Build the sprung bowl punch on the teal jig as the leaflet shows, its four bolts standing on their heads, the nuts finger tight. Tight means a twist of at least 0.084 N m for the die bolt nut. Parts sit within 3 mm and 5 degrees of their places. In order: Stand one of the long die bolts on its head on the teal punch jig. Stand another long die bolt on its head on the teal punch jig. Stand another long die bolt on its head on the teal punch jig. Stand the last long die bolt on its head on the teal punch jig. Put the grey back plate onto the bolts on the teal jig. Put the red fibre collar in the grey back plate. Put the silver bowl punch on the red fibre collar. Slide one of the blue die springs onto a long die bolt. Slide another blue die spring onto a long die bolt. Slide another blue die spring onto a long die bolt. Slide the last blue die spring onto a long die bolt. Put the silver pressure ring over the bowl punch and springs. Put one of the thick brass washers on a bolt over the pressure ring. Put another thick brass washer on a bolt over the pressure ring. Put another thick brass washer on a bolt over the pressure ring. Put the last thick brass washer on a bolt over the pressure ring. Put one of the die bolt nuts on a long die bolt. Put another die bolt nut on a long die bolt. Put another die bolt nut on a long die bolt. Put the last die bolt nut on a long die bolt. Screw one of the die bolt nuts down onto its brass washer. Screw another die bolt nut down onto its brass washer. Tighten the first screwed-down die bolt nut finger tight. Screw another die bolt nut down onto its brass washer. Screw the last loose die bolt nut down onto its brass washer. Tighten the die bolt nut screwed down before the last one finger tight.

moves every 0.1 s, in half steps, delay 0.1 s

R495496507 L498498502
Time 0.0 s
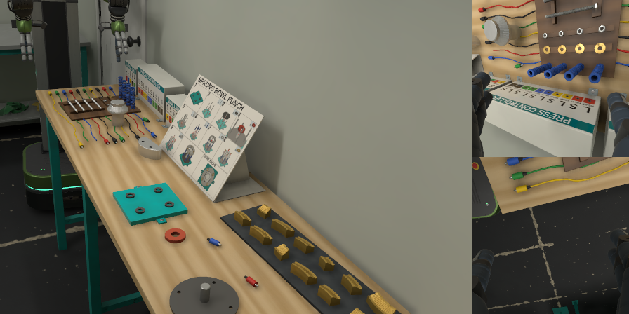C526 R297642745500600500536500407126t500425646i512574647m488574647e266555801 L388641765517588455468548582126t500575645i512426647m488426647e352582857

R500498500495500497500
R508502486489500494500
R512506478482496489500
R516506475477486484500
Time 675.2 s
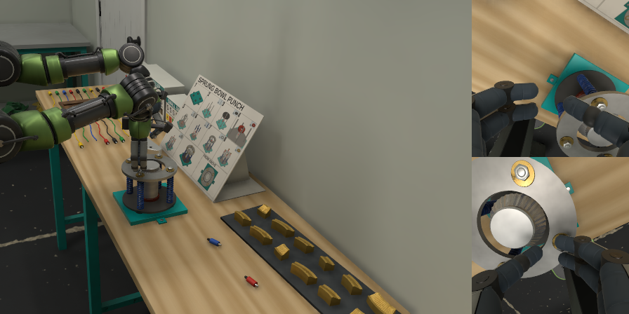C526 R448655547499600498489498401014t500483645i512512644m488516646e384605470 L445653589500600500580500440024t500521629i512480631m488481630e351599566

R506494499504552499500i500506504
R494492501502462500500i500507504
R486494500502394498500i500507503
R482494499502366498500i500507503
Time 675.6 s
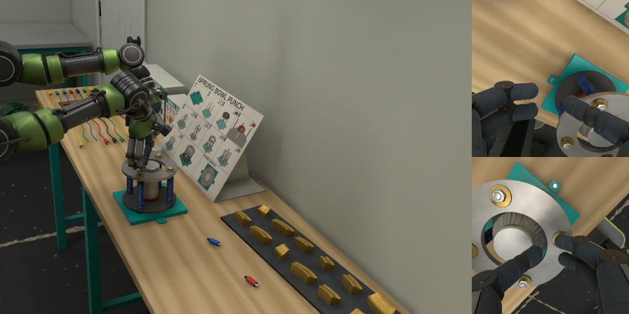C526 R448654547499600498488498401016t500483645i512515647m488516646e384605470 L445653589500600500580500440024t500521629i512480631m488481630e351599566

R481496495502360500500
R480498491502358500500
R484504489502358502500i500502500
R488508488502372502500
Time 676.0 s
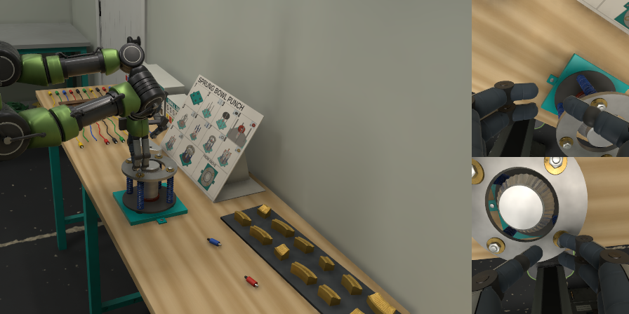C526 R445654545501600499565499424018t500483645i512519649m488516646e390603475 L445653589500600500580500440024t500521629i512480631m488481630e351599566

R495514495500450502500i500500499
R503518504498540502500
R508516509498608502500i500499500
R512514510500636502500i500499501
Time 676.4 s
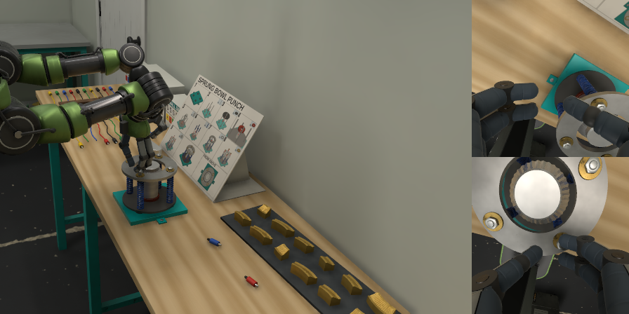C526 R445654546501600499566499425017t500483645i512517646m488516646e391602476 L445653589500600500580500440024t500521629i512480631m488481630e351599566

R514512508500644502500
R517512505500646500500
R518506501502646500500i500503503
R518500497504630499500i500505503
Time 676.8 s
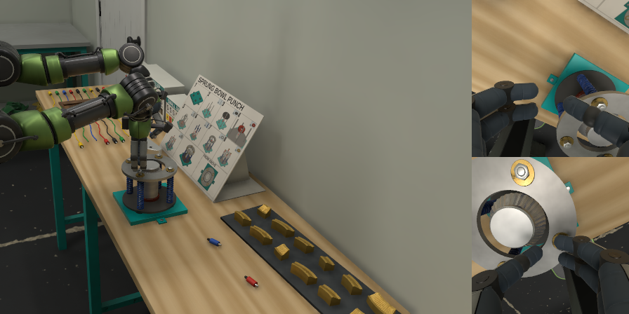C526 R448655547499600498489498401014t500483645i512512644m488516646e384605471 L445653589500600500580500440024t500521629i512480631m488481630e351599566

R508496499504552499500i500507504
R494492501502462498500i500508504
R486492500502394498500i500508504
R481496497502366498500i500507503
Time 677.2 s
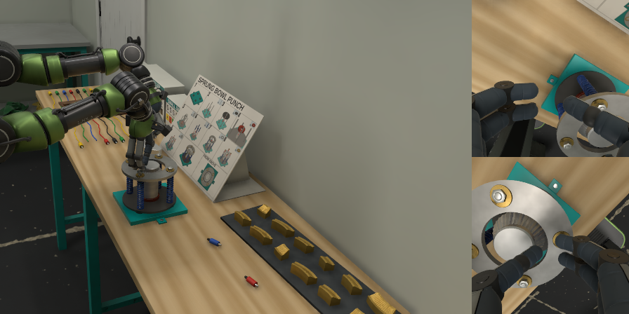C526 R448654547499600498488498401017t500483645i512516648m488516646e384605470 L445653589500600500580500440024t500521629i512480631m488481630e351599566

R481498495502358500500
R480500491502358500500
R484504489502358502500i500503500
R487508486500366502500i500501499
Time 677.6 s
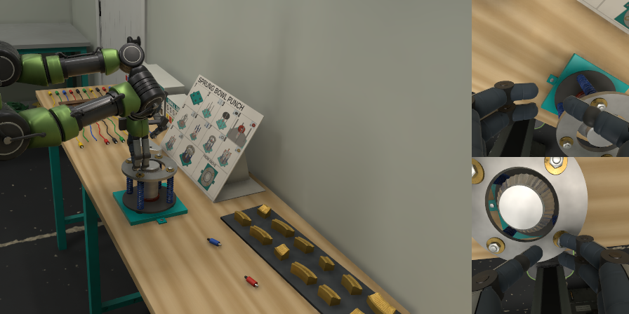C526 R445654545501600499565498424018t500483645i512520648m488516646e390603475 L445653589500600500580500440024t500521629i512480631m488481630e351599566

R492508489500404502500
R493506495500448502500i500499500
R496506499i500498500
Ri500497500
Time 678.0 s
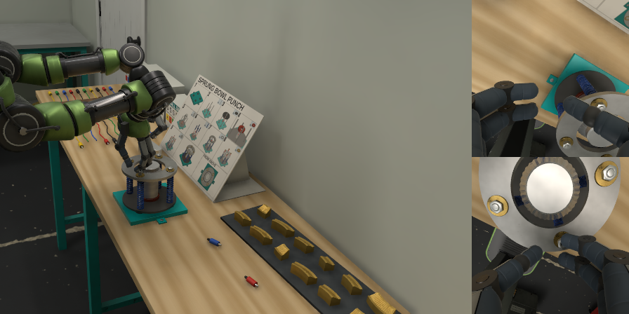C526 R444654544501600501591499458019t500483645i512520647m488516646e395600479 L445653589500600500580500440024t500521629i512480631m488481630e351599566

R498506498i500496500
Ri500496500
R500508500498526500500i500495500
R505514505498572500500
R508516511498614500500i500496500
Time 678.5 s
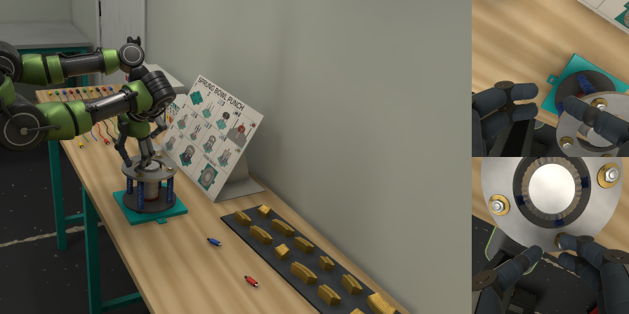C526 R444654545501600500588499452017t500483645i512517647m488516646e394601478 L445653589500600500580500440024t500521629i512480631m488481630e351599566

R510514512500636500500
R512514510500642502500
R515512507502644502500i500501502
R519508503502646500500i500503503
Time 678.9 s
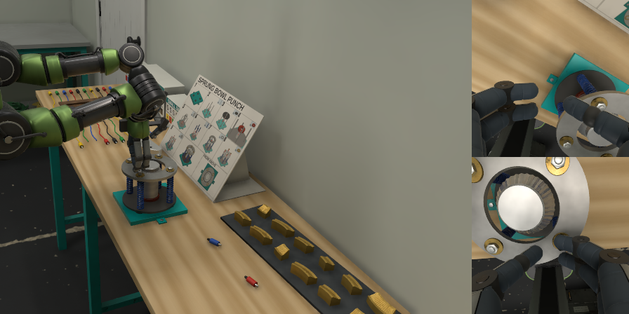C526 R446655546500600498531498405014t500483645i512511644m488516646e387604472 L445653589500600500580500440024t500521629i512480631m488481630e351599566

R520500499502646500500i500507504
R514494498504596497500i500510504
R500490498504506497500i500511504
R488490500502422498500i500512504 L497498496
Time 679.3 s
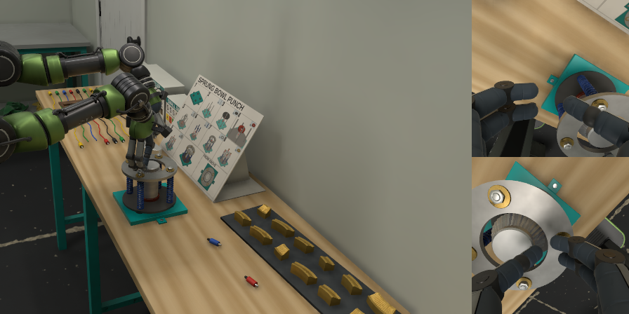C526 R449655547499600499462499407014t500483645i512511646m488516646e382606469 L445653590500600500580500440024t500521629i512480631m488481630e351599566

R482492499502376500500i500510503
R479494497502362500500
R479496494502358500500i500507501
R480500491502358500500
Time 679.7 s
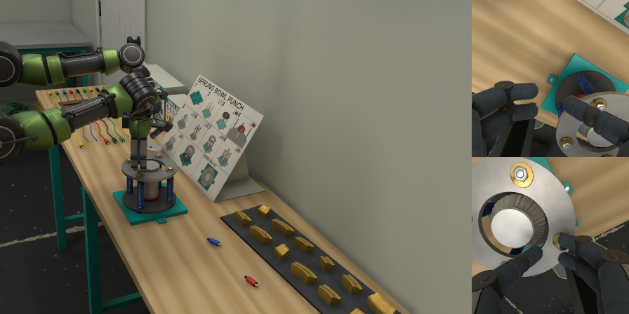C526 R446654546500600499529499404018t500483645i512520648m488516646e388604473 L445653589500600500580500440024t500521629i512480631m488481630e351599566

R483504487500358500500i500500499
R490510490500408502500i500496498
R500512500500496502500i500495498
R507512507500580502500i500494498
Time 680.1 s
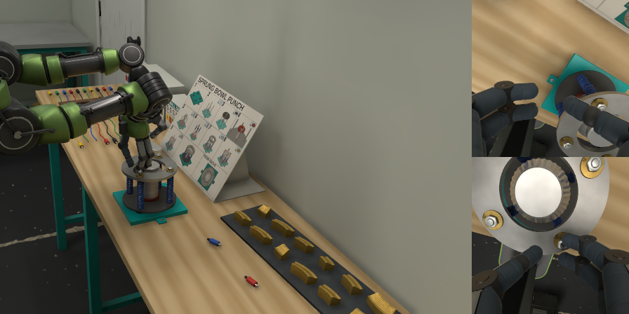C526 R444655545501600500584499445019t500483645i512520647m488516646e393601477 L445653589500600500580500440024t500521629i512480631m488481630e351599566

R510508508500626500500i500495499
R512508508500642500500i500496500m500501501
R513506506502644500500
R515502504502646500500
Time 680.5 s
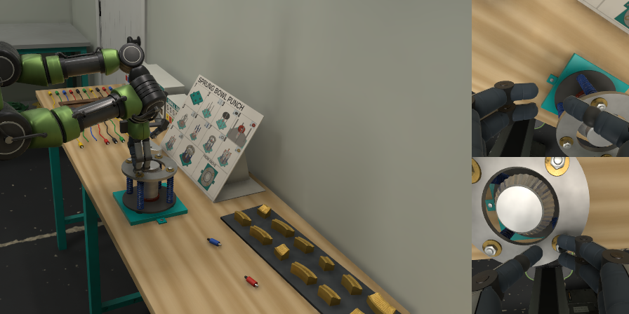C526 R446655546501600498531498405016t500483645i512515646m488517646e386604472 L445653589500600500580500440024t500521629i512480631m488481630e351599566

R516498501502646500500i500500501
R511492502504596499500i500502502
R499488504504506499500i500504502m500498500
R488486502504422499500i500504502m500497500
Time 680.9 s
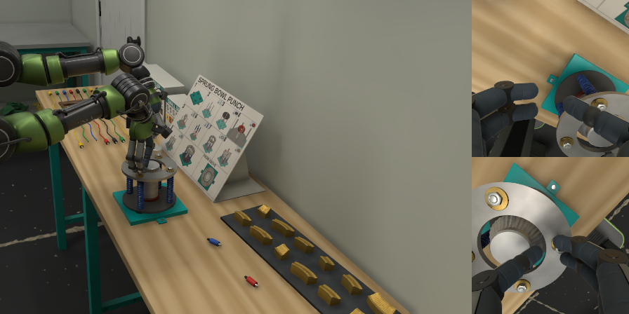C526 R449655546499600498462498407016t500483645i512513646m488518647e382606469 L445653589500600500580500440024t500521629i512480631m488481630e351599566

R480490501502376500500i500504501
R479494497502362500500m500499500
R479496496502358500500i500502500
R480498491502358500500
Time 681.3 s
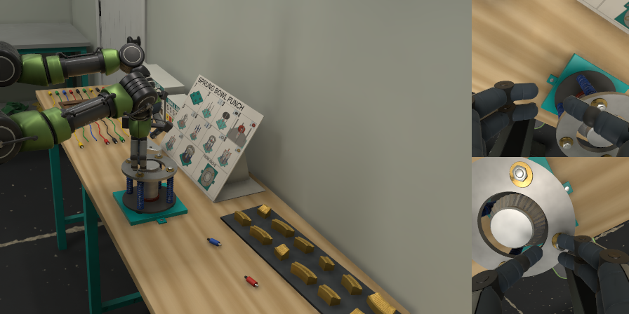C526 R446654546500600498529498404017t500483645i512518648m488515647e388604473 L445653589500600500580500440024t500521629i512480631m488481630e351599566

R483504487502358502500
R488510490502408502500i500498499
R498512500500496502500i500496499
R505512507500580502500i500495498
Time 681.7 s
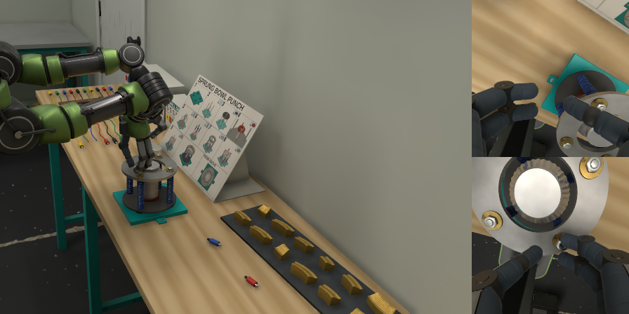C526 R444655545501600500584499445018t500483645i512520648m488515647e393601477 L445653589500600500580500440024t500521629i512480631m488481630e351599566

R510510508500626500500i500496499m500501500
R512508508500642500500i500496499
R513508506500644500500m500502501
R517504503502646502500m500503501
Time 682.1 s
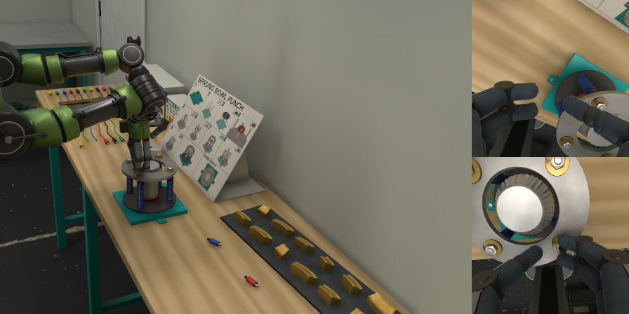C526 R446655546501600498531498405016t500483645i512516646m488514646e386604472 L445653589500600500580500440024t500521629i512480631m488481630e351599566

R516500501504646499500m500503501
R511494502504594499500
R498490502504506497500i500501501m500502501
R486488502504424497500
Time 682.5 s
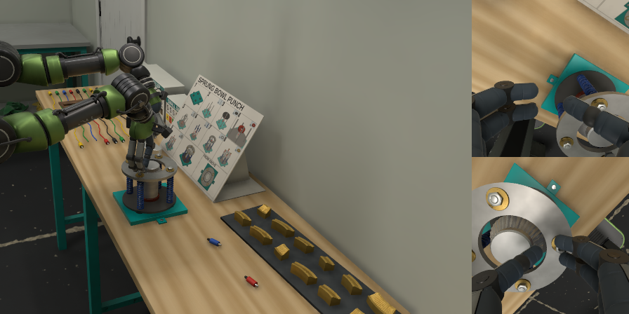C526 R449655546499600498463498407016t500483645i512514646m488518647e382606470 L445653589500600500580500440024t500521629i512480631m488481630e351599566

R480490501502378500500i500502501
R477492498502362500500m500498500
R479496496502358500500
R480500491502358502500
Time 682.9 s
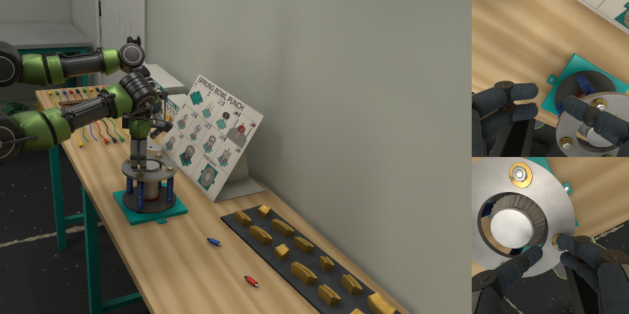C526 R446654546501600498528498404017t500483645i512517647m488517647e388604473 L445653589500600500580500440024t500521629i512480631m488481630e351599566

R483504487500358502500
R488508490500408502500i500498499
R496512501500496502500
R503512508500580502500i500496498
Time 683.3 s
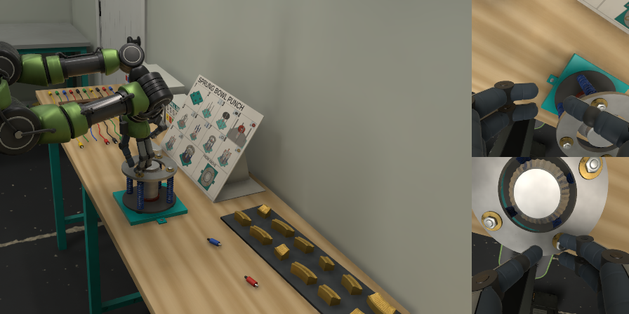C526 R444655545501600500583499445018t500483645i512519647m488516647e393601477 L445653589500600500580500440024t500521629i512480631m488481630e351599566

R510510508500626502500
R512508508500640500500i500497499
R513506506502644500500
R515502504502646500500i500500501
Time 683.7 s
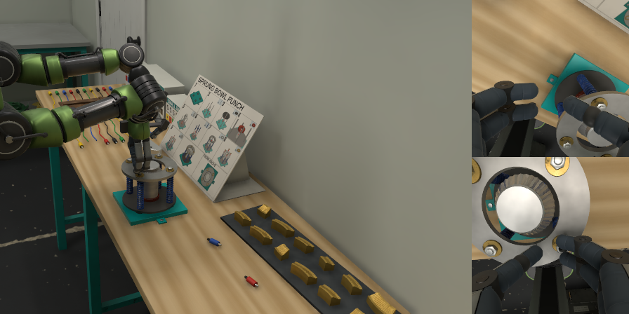C526 R446656546500600498531498405016t500483645i512514645m488518647e386604472 L445653589500600500580500440024t500521629i512480631m488481630e351599566

R516498501504646499500i500502502m500497499
R511492502504596499500
R498488502504506497500i500505503m500496499
R488486502502424498500i500505502m500496499
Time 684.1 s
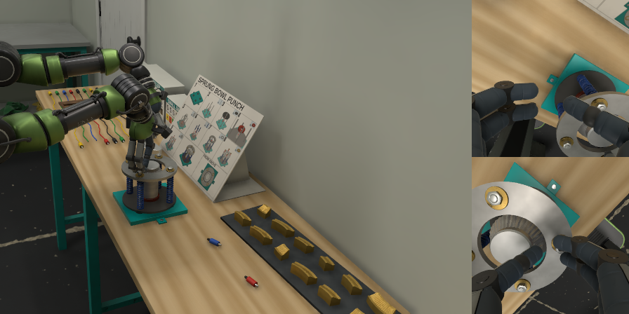C526 R449655546499600499462498407016t500483645i512513646m488517647e382606469 L445653589500600500580500440024t500521629i512480631m488481630e351599566

R482490501502376500500i500505501
R479492497502362500500m500501500
R479496496502358502500
R482498491502358500500
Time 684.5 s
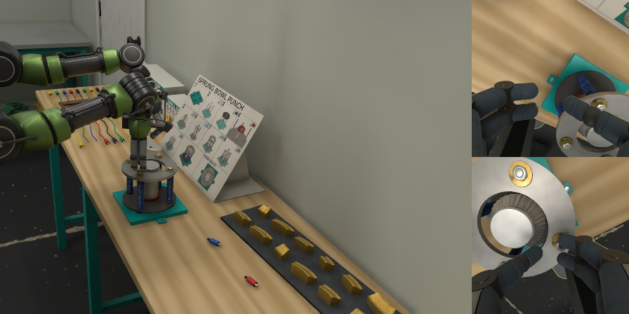C526 R446654546500600498529498404017t500483645i512519647m488515646e388604473 L445653589500600500580500440024t500521629i512480631m488481630e351599566

R485504486502358502500i500498499
R490510490502408502500
R498512500500496502500i500496499
R503512508500580502500i500495499
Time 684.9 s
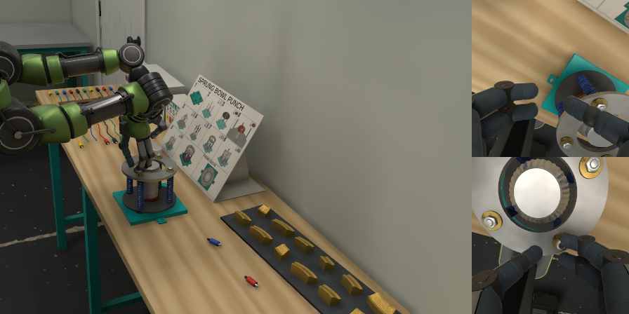C526 R444655545501600500583499445018t500483645i512519647m488516646e393601477 L445653589500600500580500440024t500521629i512480631m488481630e351599566

R510508510500626500500i500496500
R512508508500642500500i500497500
R515508506500644500500m500500501
R515506504502644502500
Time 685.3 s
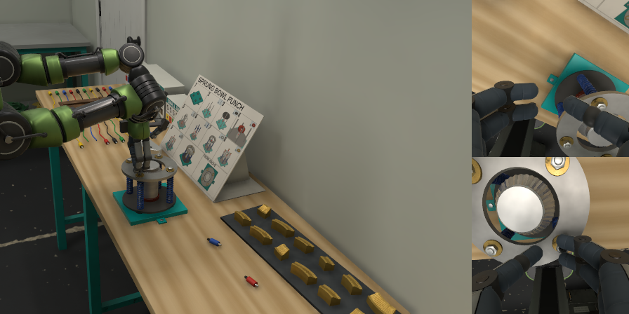C526 R446655546501600498531498405016t500483645i512514646m488516646e387604472 L445653589500600500580500440024t500521629i512480631m488481630e351599566

R516500499504644499500
R514496500504620497500i500503502
R508496501504576497500i500504502m500498500
Ri500505502
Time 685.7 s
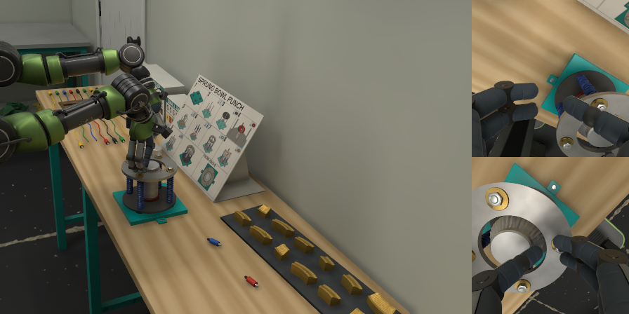C526 R449655546499600498456498410016t500483645i512513646m488518647e382606469 L445653589500600500580500440024t500521629i512480631m488481630e351599566

Ri500505501m500497499
Ri500505501m500496499
Rm500495499
Ri500505501
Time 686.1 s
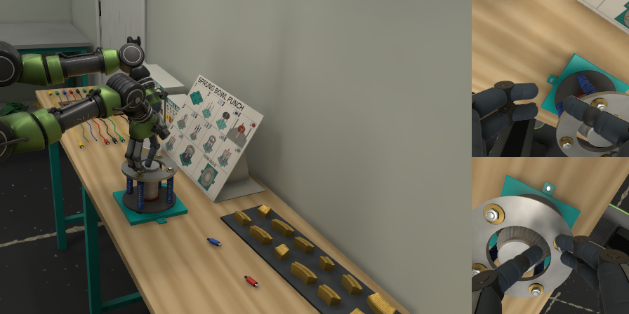C526 R450655546499600499449499414017t500483645i512515646m488519647e381606469 L445653589500600500580500440024t500521629i512480631m488481630e351599566

R494496501502480500500m500494499
R488492502500436500500
R482490501500394500500m500494498
R480492501500368500500
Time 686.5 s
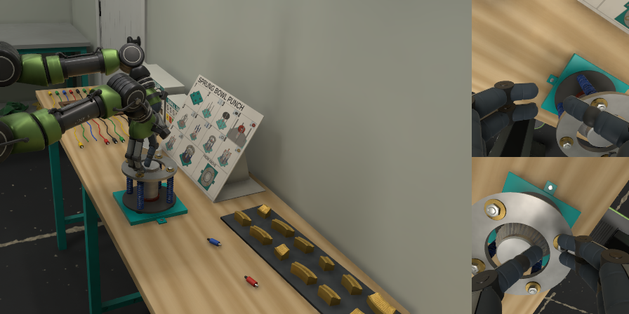C526 R449655546499600499467499406017t500483645i512518647m488514647e383606470 L445653589500600500580500440024t500521629i512480631m488481630e351599566

R480494499502360500500m500501500
R481496495502358500500i500499500m500503501
R482500491502358502500
R485504486502358502500i500497499
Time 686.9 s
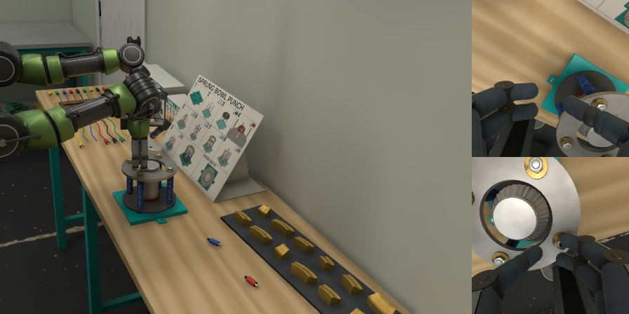C526 R445654546501600499546498411018t500483645i512520648m488514647e389603474 L445653589500600500580500440024t500521629i512480631m488481630e351599566

R488510490500400502500
R496512499500488502500i500496499m500501500
R503512508500572502500i500495499
R510510508500622500500i500496499
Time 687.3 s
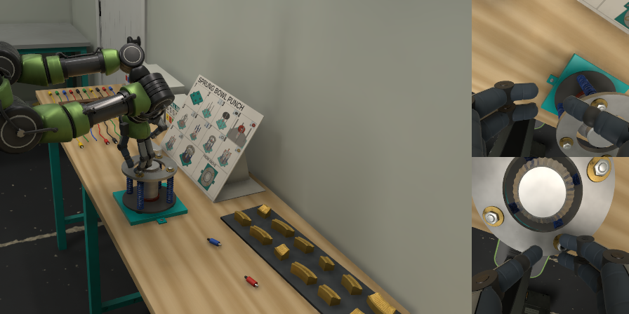C526 R444655545501600500579499439017t500483645i512518647m488515646e392602476 L445653589500600500580500440024t500521629i512480631m488481630e351599566

R512508508500640500500
R515508506500644500500
R517506503502646500500m500501501
R516500501504646499500i500500501
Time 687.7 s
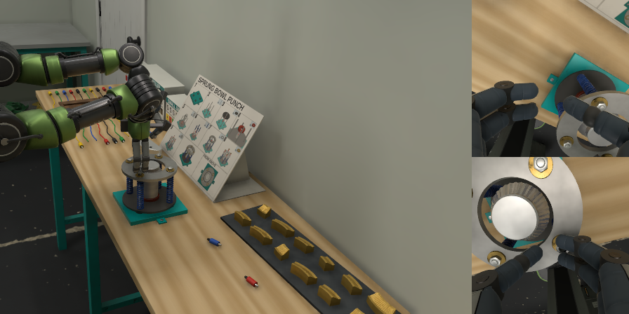C526 R447655546500600498513498401015t500483645i512514646m488515646e385605471 L445653589500600500580500440024t500521629i512480631m488481630e351599566

R510494500504604499500i500501501m500502501
R500490502504516499500i500502501
R488488502504430499500i500502501m500501501
R482490501502380498500
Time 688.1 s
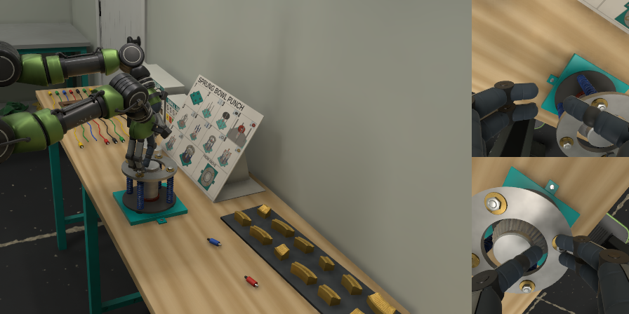C526 R449655546499600498469498405016t500483645i512515646m488517647e383605470 L445653589500600500580500440024t500521629i512480631m488481630e351599566

R479494497504362499500m500499500
R479496496502358500500
R480498491502358502500
R484504489502358500500
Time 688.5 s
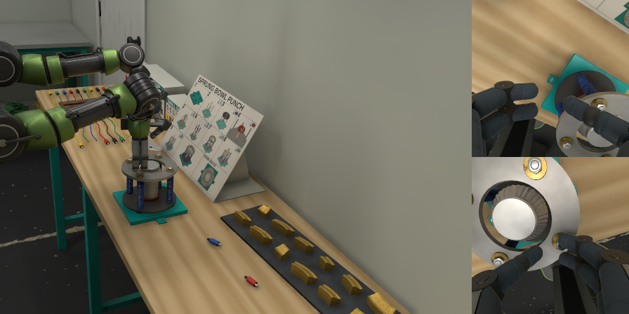C526 R445654546501600499546499411018t500483645i512518648m488516647e390603474 L445653589500600500580500440024t500521629i512480631m488481630e351599566

R488510490500400502500i500497499
R496512499500488502500
R503512508500572502500i500495498
R508510509500622500500
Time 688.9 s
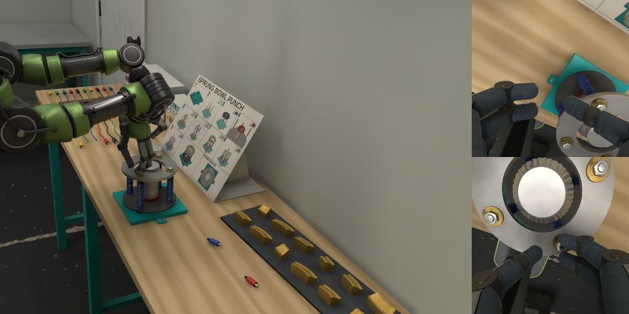C526 R445655545501600499579499439017t500483645i512518647m488516647e392602476 L445653589500600500580500440024t500521629i512480631m488481630e351599566

R512510508500640500500
R513508506502644502500
R515504504502646502500
R516500501502646500500
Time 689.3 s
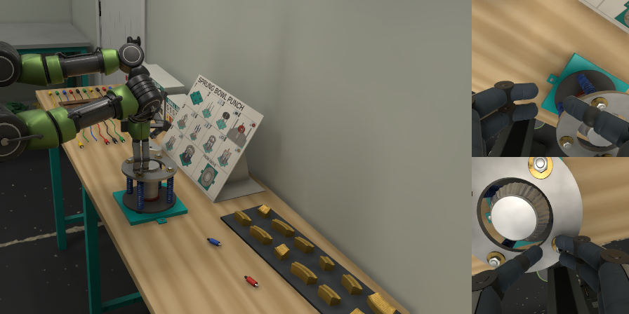C526 R447656546500600498513498401016t500483645i512513645m488517647e385605471 L445653589500600500580500440024t500521629i512480631m488481630e351599566

R511494502504604497500i500503502
R498488502504516497500i500504502
R489488504504432499500i500504502m500497499
R482490501502380500500
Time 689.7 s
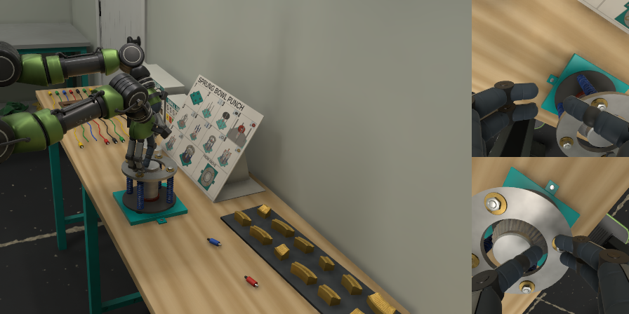C526 R449655546499600498469498405016t500483645i512514646m488517647e383606470 L445653589500600500580500440024t500521629i512480631m488481630e351599566

R480492499502362500500i500503501
R479494496502358500500
R480498491502358500500
R483504487502358502500m500501500
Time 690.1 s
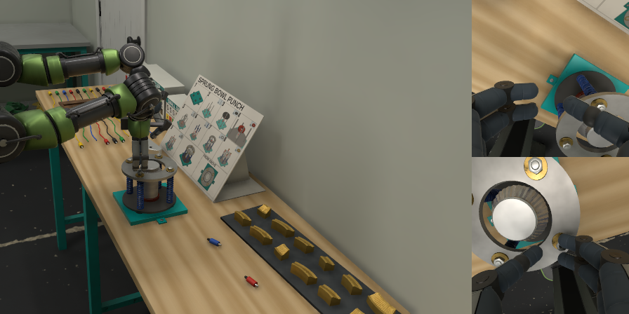C526 R445654546501600498546498411017t500483645i512518648m488515646e390603474 L445653589500600500580500440024t500521629i512480631m488481630e351599566

R488510490502400502500
R496512499500488502500i500498499
R503512506500572502500i500497499
R510510508500622502500
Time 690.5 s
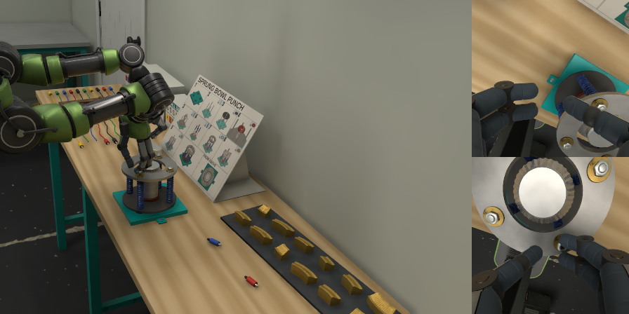C526 R444655545501600500579499439018t500483645i512518647m488516646e392602476 L445653589500600500580500440024t500521629i512480631m488481630e351599566

R512508508500640502500i500498500
R515506507500644502500
R515504506502646500500m500498501
R516498501502646498500
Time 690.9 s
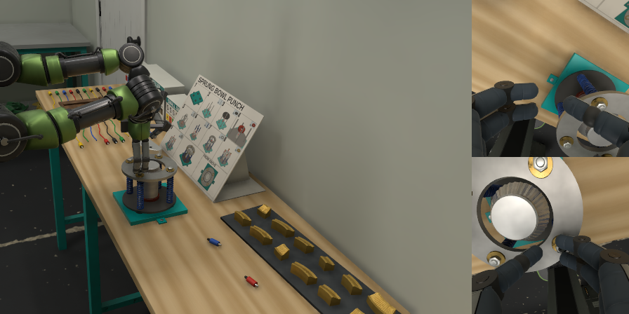C526 R447656546500600498513498401016t500483645i512513646m488518646e385605471 L445653589500600500580500440024t500521629i512480631m488481630e351599566

R512492500504604497500i500503501
R500488502504516497500i500504502m500496500
R488488502504432499500i500504502m500496499
R482490501502380500500i500503501
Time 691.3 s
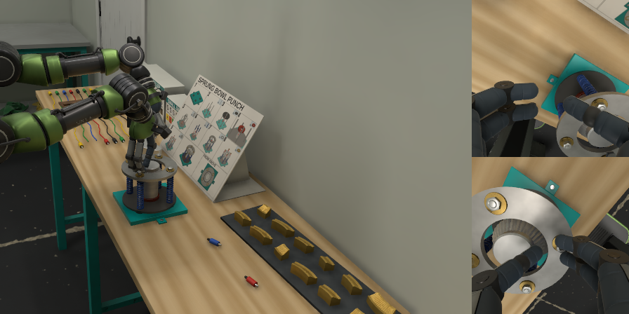C526 R449655547499600498469498405016t500483645i512515647m488516647e383606470 L445653589500600500580500440024t500521629i512480631m488481630e351599566

R479494497502362500500m500500499
R481496495502358500500
R482498491502358500500
R483504487502358502500m500501500
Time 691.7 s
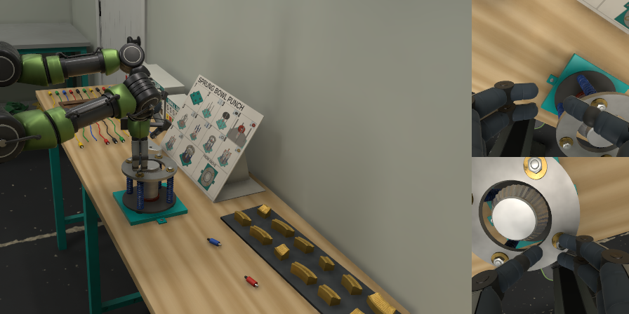C526 R445654546501600499546498411017t500483645i512519648m488515646e389603474 L445653589500600500580500440024t500521629i512480631m488481630e351599566

R488508490500400502500i500498499
R496512499500486502500
R503512508500572502500i500496498
R510510510500622500500i500496499
